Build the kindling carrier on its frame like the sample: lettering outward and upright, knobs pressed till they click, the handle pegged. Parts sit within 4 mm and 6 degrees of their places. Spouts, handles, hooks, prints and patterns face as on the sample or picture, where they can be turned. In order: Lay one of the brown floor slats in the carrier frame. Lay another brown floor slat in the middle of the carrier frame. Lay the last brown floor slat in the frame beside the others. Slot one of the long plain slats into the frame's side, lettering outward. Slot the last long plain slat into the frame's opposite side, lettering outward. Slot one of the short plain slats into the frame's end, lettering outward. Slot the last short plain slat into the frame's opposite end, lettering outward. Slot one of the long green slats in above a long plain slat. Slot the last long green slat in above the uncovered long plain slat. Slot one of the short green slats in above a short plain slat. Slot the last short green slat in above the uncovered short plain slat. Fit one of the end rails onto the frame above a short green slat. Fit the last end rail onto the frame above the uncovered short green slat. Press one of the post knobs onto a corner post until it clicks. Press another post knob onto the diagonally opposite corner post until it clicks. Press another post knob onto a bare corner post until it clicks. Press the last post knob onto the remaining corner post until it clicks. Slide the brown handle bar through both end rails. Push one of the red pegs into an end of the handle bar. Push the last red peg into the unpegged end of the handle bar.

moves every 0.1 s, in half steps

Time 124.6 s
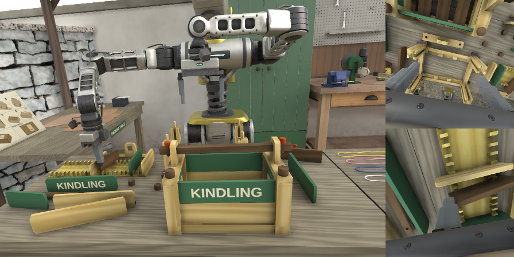C517 R409590459501600506509494599000e395505520 L504538444500600500400500509110e576484454

hold
hold
R502510531
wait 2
R502506536
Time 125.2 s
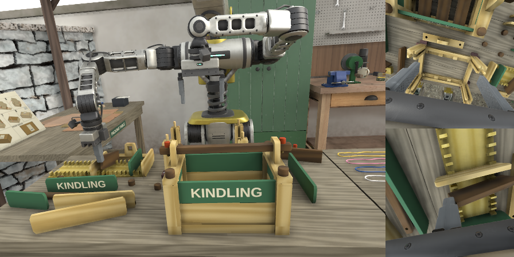C517 R409589459501600507509493599000e395505520 L504538444500600500400500509110e576484454

R503500543
R504498547
R503498549
R504498547
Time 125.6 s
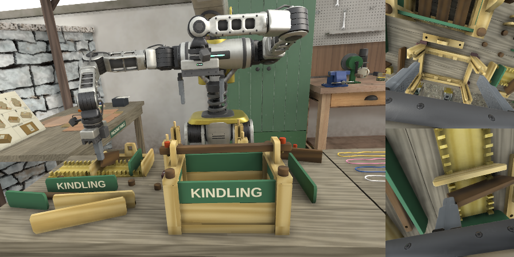C517 R409587460501600506508494599000e395505523 L504538443500600500400500509110e576484454

R504500547
R505502545
R505502545
R505502545
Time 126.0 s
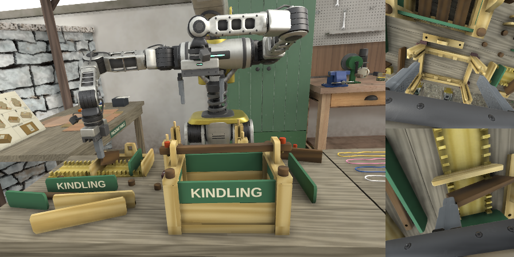C517 R409586461500600505509495600000e394505525 L504538443500600500400500509110e576484454

R502502546
R502502546
R503502545
R503504545
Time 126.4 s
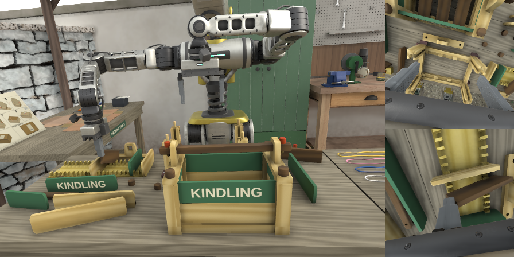C517 R409585462501600505509495600000e394504526 L504538443500600500400500509110e576484454

R503506543
hold
hold
R503508545
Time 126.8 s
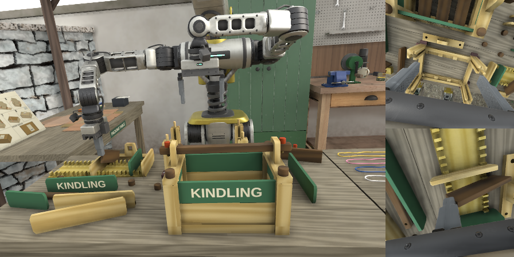C517 R409584462500600505509495599000e394504526 L504538443500600500400500509110e576484454

R503506549
R504504552
R503504554
R504504552
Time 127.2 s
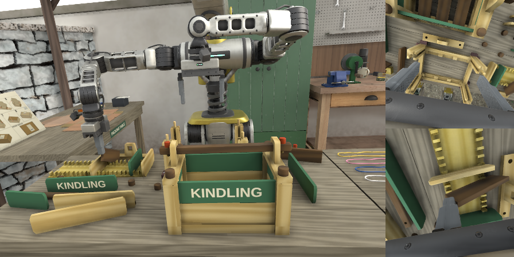C517 R409583464500600504509496600000e394505528 L504538443500600500400500509110e576484454

R505506550
R503508549
R503508549
R503510549
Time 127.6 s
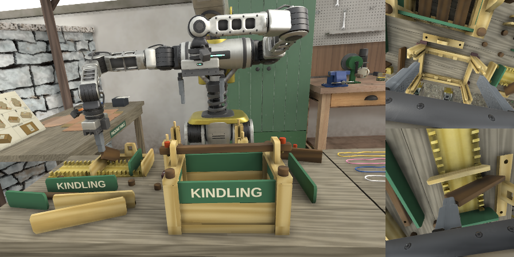C517 R409581465500600504509496600000e394505530 L504538444500600500400500509110e576484454

R503516549
R503518549
R503518549
hold
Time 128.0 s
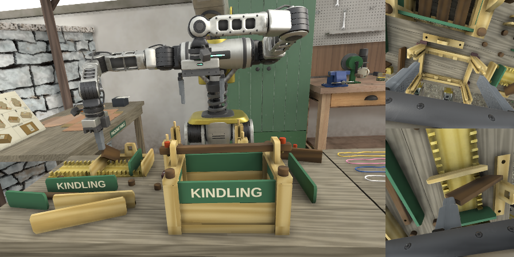C517 R409580465500600505509495600000e394505531 L504538443500600500400500509110e576484454

hold
hold
hold
R500518530512500498500
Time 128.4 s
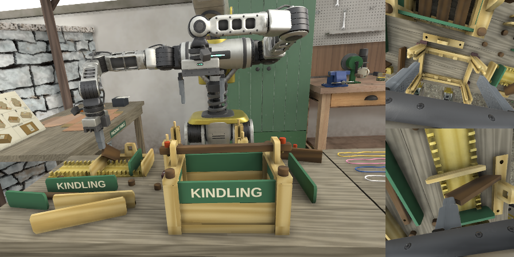C517 R409579466500600505509495599000e394505531 L505538444500600500400500509110e576484454

R500510515507500499500
R498500504503500499500
R498488495500500500500
R500468496500496500500
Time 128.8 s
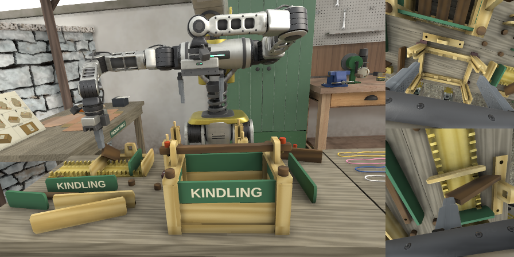C517 R409577465500600505508495600000e394505531 L504537444500600500400500509110e576484454

R501454498500490500530
R501468503503476499500
R499486506505462498500
R499498508506454496500
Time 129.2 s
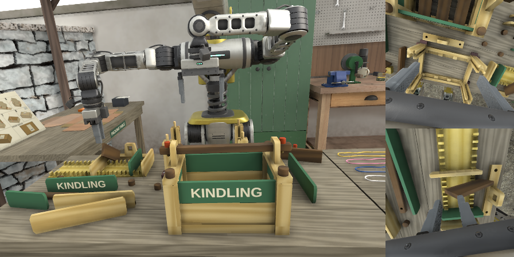C517 R409572466500600507487493599030e394504532 L504537444500600500400500509110e576484454

R501504509506452496500
R501504509506450496500
R501504507506450496500
R501504507505452493500
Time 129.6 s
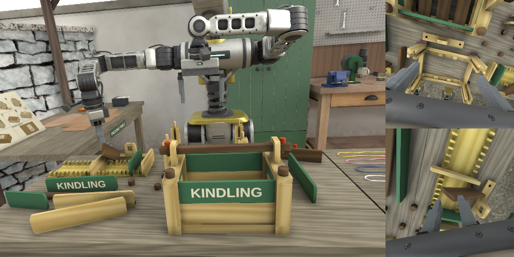C517 R410572468500599511452490587030e394504531 L504537444500600500400500509110e576484454

R501504507505452493500
R499504508505450493500
R501504507505450493500
R501504507506452492500
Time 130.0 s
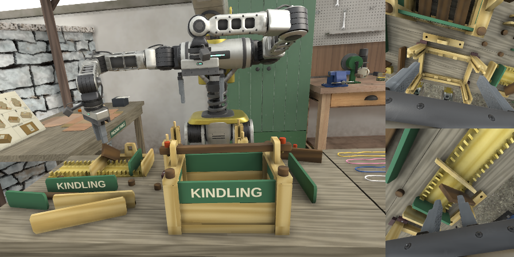C517 R410573469501599515423491563030e394504530 L504537444500600500400500509110e576484454

R501502507504452491500e500492496 Le500502500
R499502508504450491500
R499502506504450491500
R501506509507454490500
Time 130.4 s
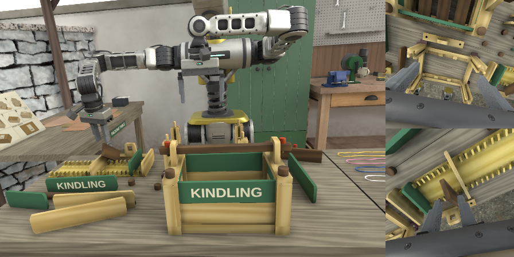C517 R410574471502598519405495531030e394503529 L504537444500600500400500509110e576484454

R501504507504458491500
R500502504503466493500
R500502504502476494500
hold
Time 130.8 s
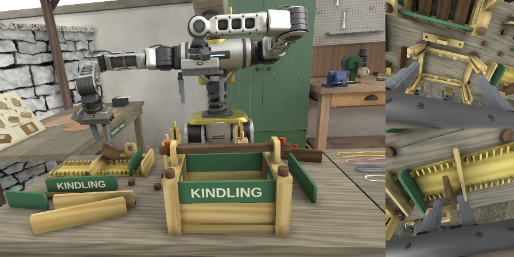C517 R410574472502598522400500509030e394503529 L504537444500600500400500509110e576484454

hold
hold
R500522500496500500500
R499544502494498499500
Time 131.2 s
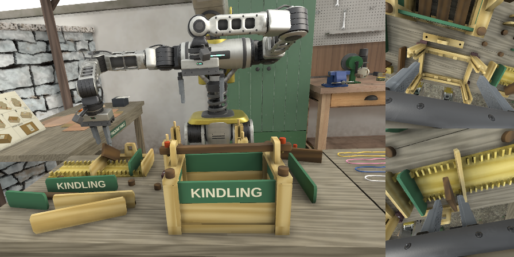C517 R410578472502598520400500509030e394504529 L504537444500600500400500509110e576484454

R500548504
R500538504
R501524503
R499510502
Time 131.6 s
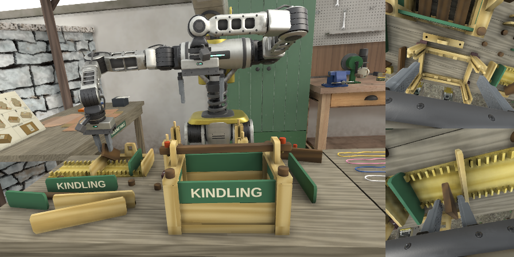C517 R410585473502598519400501508030e394505528 L504537444500600500400500509110e576484454

hold
hold
R502500501500500500470
hold
